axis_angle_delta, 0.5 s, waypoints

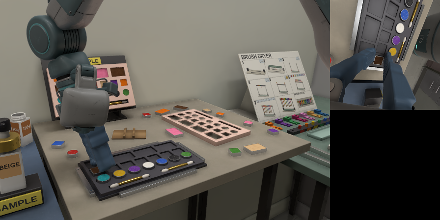R 478 -12 31, -33 -8 -94, -88 40 27, 25. Base. Camera 132 315 291, 51 -80 -31, -84 -55 2

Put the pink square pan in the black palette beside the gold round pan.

position: -2.2 -6.6 2.0; rotation: -0.44 -0.90 -0.03 0.1; gripper: 2.9
